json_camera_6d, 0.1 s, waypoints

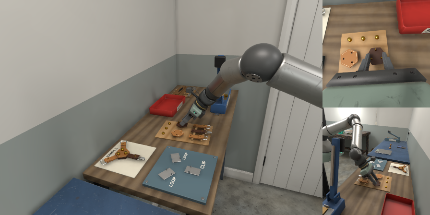R 114 69 994, -56 64 53, 34 -41 85, 35. Base. Camera 516, -5 -91 -41
{"arm": {"position": [0.114, 0.069, 0.994], "rotation": [-0.758, -0.652, -0.007, 0.341, -0.405, 0.848], "gripper": 0.035}, "base": [0.000, 0.000, 0.000]}

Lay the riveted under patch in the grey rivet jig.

{"arm": {"position": [0.113, 0.069, 0.993], "rotation": [-0.751, -0.660, -0.006, 0.347, -0.402, 0.847], "gripper": 0.024}, "base": [0.000, 0.000, 0.000]}
